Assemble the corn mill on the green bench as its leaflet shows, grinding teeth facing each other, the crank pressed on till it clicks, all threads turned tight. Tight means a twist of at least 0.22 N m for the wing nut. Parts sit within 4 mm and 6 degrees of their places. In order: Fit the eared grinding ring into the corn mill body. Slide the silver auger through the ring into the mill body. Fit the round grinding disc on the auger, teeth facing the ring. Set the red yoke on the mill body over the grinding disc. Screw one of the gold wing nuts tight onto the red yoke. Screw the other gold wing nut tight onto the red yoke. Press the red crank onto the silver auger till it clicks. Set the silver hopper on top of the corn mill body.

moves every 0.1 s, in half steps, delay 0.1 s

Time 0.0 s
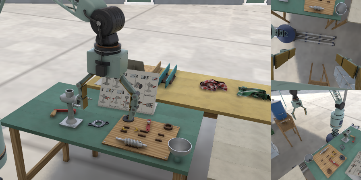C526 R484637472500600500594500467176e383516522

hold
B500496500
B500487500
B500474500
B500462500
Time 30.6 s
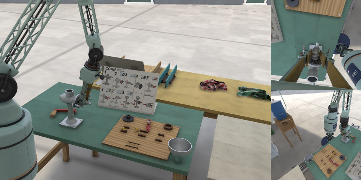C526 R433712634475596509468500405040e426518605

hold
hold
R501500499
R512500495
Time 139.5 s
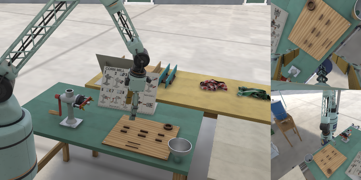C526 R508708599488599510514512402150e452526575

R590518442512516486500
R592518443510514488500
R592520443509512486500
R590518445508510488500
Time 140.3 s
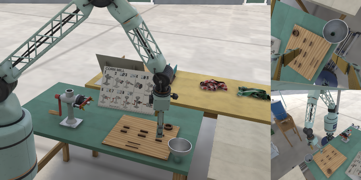C526 R547715574503597524500524403150e470539552

R593522448480486496500
R587520453475480499500
R580518457472478502500
R561516466475482499500
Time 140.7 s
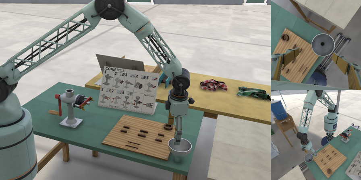C526 R567718562501599512511511401150e479551550

R542514481482488498500
R522506491487494498500
hold
R500504503
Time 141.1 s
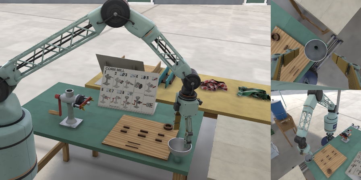C526 R575720557499600501518501402150e485559552

hold
hold
hold
R500510500
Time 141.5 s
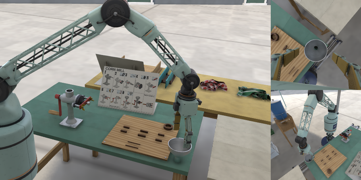C526 R574720558500600500519500402150e485559553

R500524500
R501540501
R501550501
R500548500
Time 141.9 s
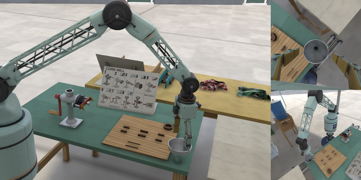C526 R575727558500600500519500402150e487562553

R500540500
R500528500
R500520500
R497510500
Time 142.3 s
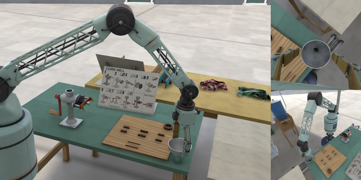C526 R575735558499600500519500402150e490568554

R500504500
hold
R500500500500500500460
R500500500500500500460
R500500500500500500460
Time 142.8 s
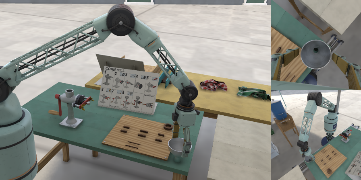C526 R575736558500600500519500402150e491568554

R500500500500500500460
R500500500500500500460
R500500500500500500490
R500500500500500500490
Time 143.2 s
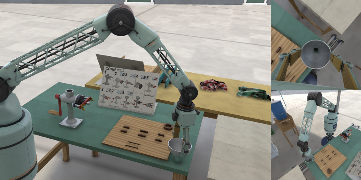C526 R575736558500600500519500402125e490568554

R500492500500500500490
R500480500
R500464500
R500456500
R500462500
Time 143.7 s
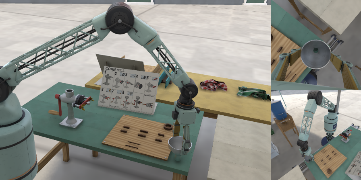C526 R575730558500600500519500402125e488564554

R500474500
hold
R500494500
hold
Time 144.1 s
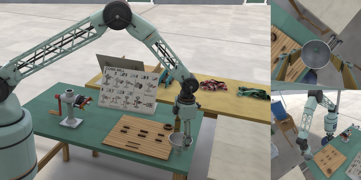C526 R574726558500600500519500402125e487562553

hold
R490494507501498499500
R477490513500494500500
R457482521500492500500
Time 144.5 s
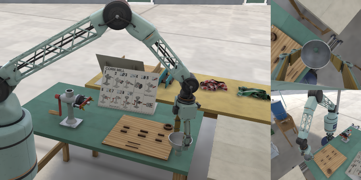C526 R574726558500600500519500402125e486561554

R438478530500490500500
R422470539499486501500
R414466546500484503500
R410466547500484506500
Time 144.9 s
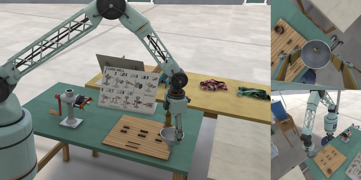C526 R561721565502600500527499404125e478550558

R409466545500484506500
R412466545500484506500
R412466545500484506500
R412466545501484507500
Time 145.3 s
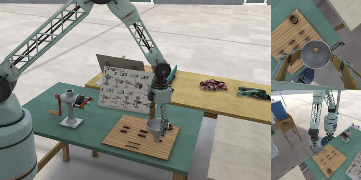C526 R541714575503600499539498408125e466537564

R410466547501484507500
R409468545500484506500
R409468545501484504500
R412466545501484504500
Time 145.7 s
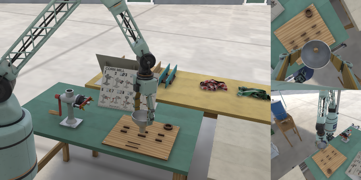C526 R521706585502600499550498413125e453525570

R412466545501484504500
R410466547500484506500
R409466545500482506500
R412468545501482507500
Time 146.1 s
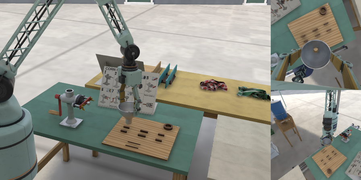C526 R499698596502600499562498421125e434513577

R412468545503484506500
R410466547501484504500
R410466547501484504500
R412466545500484506500
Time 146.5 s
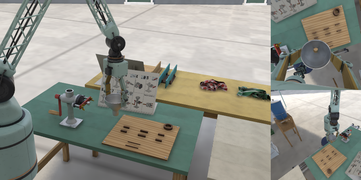C526 R481692605502600499570498429125e422507580

R412468545501484507500
R410466547503484506500
R410466547501484504500
R410466547501484504500
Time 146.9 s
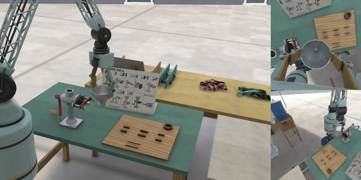C526 R461685615502600499579498438125e406500582

R410468547503484506500
R412468545503484506500
R412468545503484506500
R411466548503484506500
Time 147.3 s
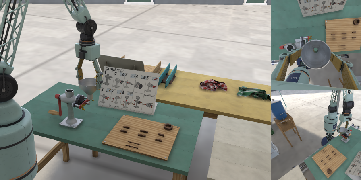C526 R441678625503600499586497448125e389495582

R411466548501482507500
R410468547501484507500
R414472546501484507500
R426484538503486506500
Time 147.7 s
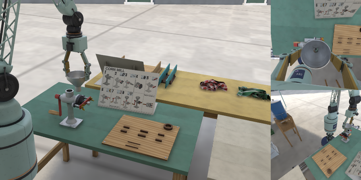C526 R422670635503600498591497460125e375492580

R443500530504490507500
R469516517
R493524507
R503516503501500504500
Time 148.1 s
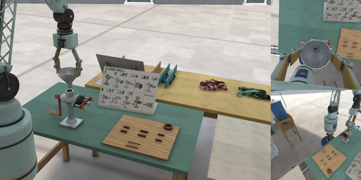C526 R409670641502600499594498467125e371491581

hold
hold
hold
R500508500
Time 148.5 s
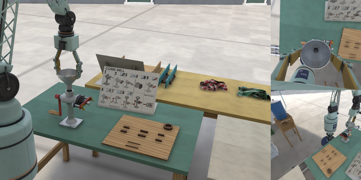C526 R409672642500600500594500467125e372492583

R500516500
R501518501
R500516500
R500516500
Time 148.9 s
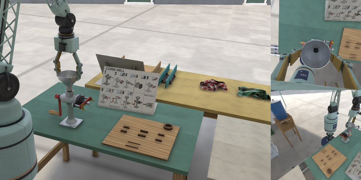C526 R409675642500600500594500467125e374493586

R500520500
R500522500
R500522500
R500520500
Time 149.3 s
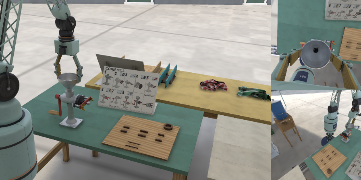C526 R409680642500600500594500467125e377494590

R500518500
R500510500
hold
hold
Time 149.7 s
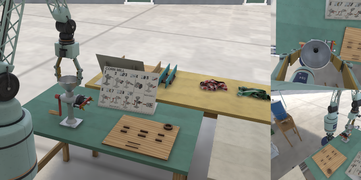C526 R409683642500600500594500467125e379496593

R500502500500500500513
hold
hold
hold
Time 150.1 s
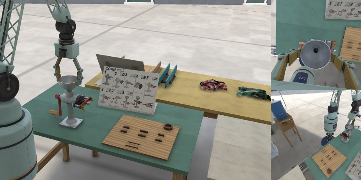C526 R409684642500600500594500467137e379496593

hold
hold
R500488500
R500472500
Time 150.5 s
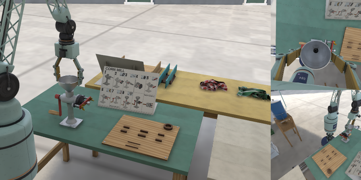C526 R409683642500600500594500467138e379496593

R500448500
R501430504
R506416513
R516412526
